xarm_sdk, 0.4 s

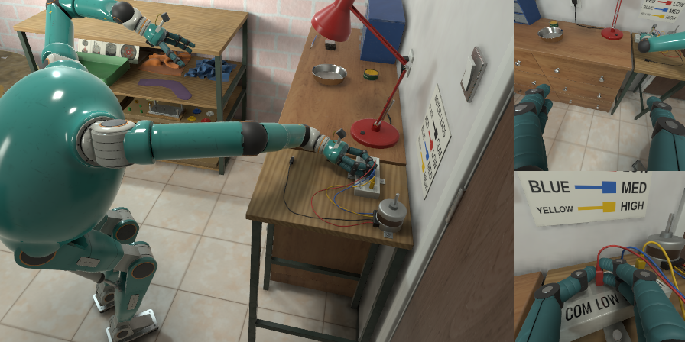R 758 -479 49, 46 -88 -12, -88 -47 0, 4, tips 0 -12 144, 12 7 146, -12 11 146. L 460 164 217, 66 -50 -56, -59 -81 3, 126, tips 0 75 145, 12 -74 147, -12 -74 147. Base. Camera -45 -1071 797, 42 64 -64, 85 -53 3
right.set_servo_cartesian([758.1, -478.8, 49.1, 180.0, -83.2, -62.2])
right.set_gripper_position(27)
right.move_thumb(0.0, -12.3, 144.3)
right.move_index(11.5, 7.1, 146.1)
right.move_middle(-11.5, 10.5, 146.0)
left.set_servo_cartesian([459.7, 164.3, 216.7, 177.0, -56.2, -33.7])
left.set_gripper_position(850)
left.move_thumb(0.0, 75.1, 145.4)
left.move_index(11.5, -74.0, 146.6)
left.move_middle(-11.5, -74.0, 146.6)
base.move(0.0, 0.0, 0.0)

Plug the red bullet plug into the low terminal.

right.set_servo_cartesian([757.8, -479.9, 51.7, 179.9, -83.1, -62.1])
right.set_gripper_position(0)
right.move_thumb(0.0, 13.3, 130.6)
right.move_index(11.5, -13.9, 135.1)
right.move_middle(-11.5, -10.4, 136.0)
left.set_servo_cartesian([459.8, 164.4, 217.3, 177.0, -56.3, -33.7])
base.move(-0.1, 0.1, 0.0)
